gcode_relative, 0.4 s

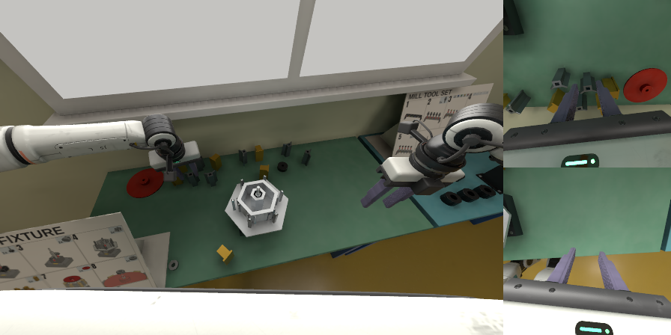R 362 -344 174, 1 0 -100, 0 -100 0, 52. L 499 236 103, 24 9 -97, -36 93 0, 40. Base. Head 1 52. Camera 145 1 601, 62 1 -79, 2 -100 0

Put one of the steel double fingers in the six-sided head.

T2 G91 G1 X11.3 Y3.5 Z-38.7
